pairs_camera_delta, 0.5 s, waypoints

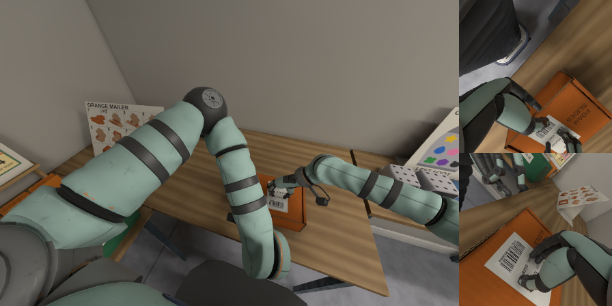R 182 154 565, 3 70 71, -95 -21 25, 31, tips 13 17 105, 18 61 105, 3 60 105. L 96 192 476, 30 -41 86, 8 -89 -45, 7, tips 13 -25 104, 13 -53 105, 6 -36 63. Base. Camera 1427, -3 -70 -71

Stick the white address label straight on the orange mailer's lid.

R: position x=-4 y=+7 z=-18 rotation rx=-0.1 ry=-0.2 rz=+0.7 grip=+1 thumb thumb_x=+0 thumb_y=+1 thumb_z=+0 index index_x=+0 index_y=+0 index_z=+0 middle middle_x=+0 middle_y=+2 middle_z=+1 | L: position x=+0 y=-1 z=+1 rotation rx=-0.4 ry=-0.2 rz=-0.4 grip=-1 thumb thumb_x=+0 thumb_y=+0 thumb_z=+0 index index_x=+0 index_y=+0 index_z=-1 middle middle_x=+0 middle_y=+0 middle_z=+0 | base forward=+0 left=-1 turn_left=+0.0
